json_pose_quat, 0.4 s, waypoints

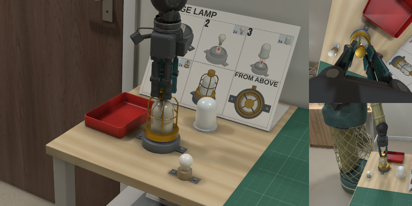R 641 -357 159, 1 0 -100, 85 53 1, 29. Camera -116 -1219 678, 58 69 -44, 78 -63 5
{"arm": {"position": [0.641, -0.357, 0.159], "rotation": [0.003, 0.486, 0.874, 0.002], "gripper": 0.029}}

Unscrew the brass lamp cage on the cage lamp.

{"arm": {"position": [0.640, -0.357, 0.161], "rotation": [0.002, 0.089, 0.996, 0.003], "gripper": 0.018}}
